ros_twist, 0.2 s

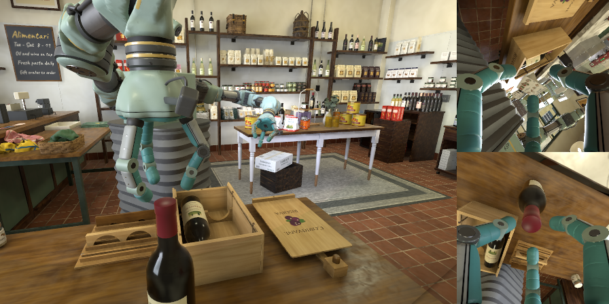R 562 -546 1151, 0 0 -100, -80 -60 0, 50, tips 0 -33 146, 28 16 147, -28 16 147. L 407 199 1052, 14 -81 -57, 98 3 19, 50, tips 0 33 147, 28 -17 146, -28 -16 147. Base. Camera 801 -772 1282, -48 83 -27, 87 50 0

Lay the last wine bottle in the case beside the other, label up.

right_twist: {linear: {x: 0.000, y: 0.000, z: -0.007}, angular: {x: 0.00, y: 0.00, z: 0.00}}
right_gripper: {position: 0.050}
right_thumb: {thumb_x: 0.000, thumb_y: 0.000, thumb_z: 0.000}
right_index: {index_x: 0.000, index_y: 0.000, index_z: 0.000}
right_middle: {middle_x: 0.000, middle_y: 0.000, middle_z: 0.000}
left_twist: {linear: {x: 0.000, y: 0.000, z: 0.000}, angular: {x: 0.00, y: 0.00, z: 0.00}}
left_gripper: {position: 0.050}
left_thumb: {thumb_x: 0.000, thumb_y: 0.000, thumb_z: 0.000}
left_index: {index_x: 0.000, index_y: 0.000, index_z: 0.000}
left_middle: {middle_x: 0.000, middle_y: 0.000, middle_z: 0.000}
cmd_vel: {linear: {x: 0.000, y: 0.000}, angular: {z: 0.00}}
